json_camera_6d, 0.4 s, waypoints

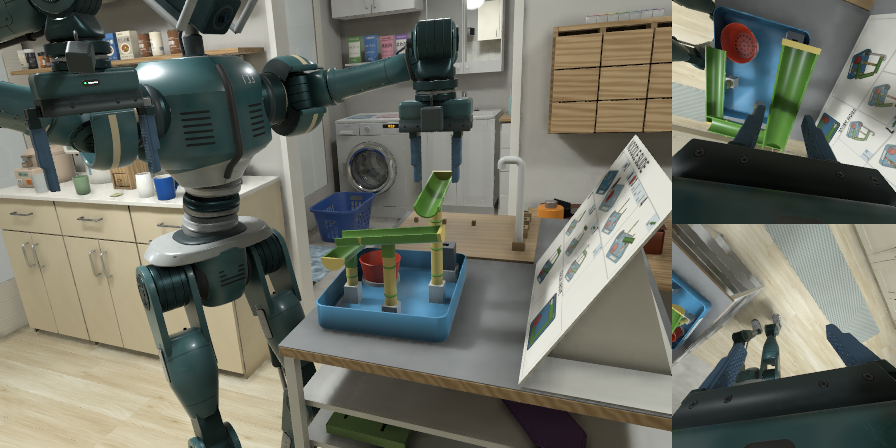R -288 -66 618, 8 95 31, -77 25 -59, 110. L 167 -82 818, 7 95 31, 94 4 -35, 51. Base. Camera 423, -8 -95 -31
{"right": {"position": [-0.288, -0.066, 0.618], "rotation": [0.635, 0.190, -0.749, -0.768, 0.253, -0.588], "gripper": 0.110}, "left": {"position": [0.167, -0.082, 0.818], "rotation": [0.347, -0.313, 0.884, 0.935, 0.042, -0.352], "gripper": 0.051}, "base": [0.000, 0.000, 0.000]}

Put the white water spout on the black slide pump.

{"right": {"position": [-0.289, -0.066, 0.618], "rotation": [0.635, 0.190, -0.749, -0.769, 0.253, -0.588], "gripper": 0.110}, "left": {"position": [0.230, -0.116, 0.873], "rotation": [-0.081, -0.372, 0.925, 0.994, -0.094, 0.049], "gripper": 0.036}, "base": [0.000, 0.000, 0.000]}
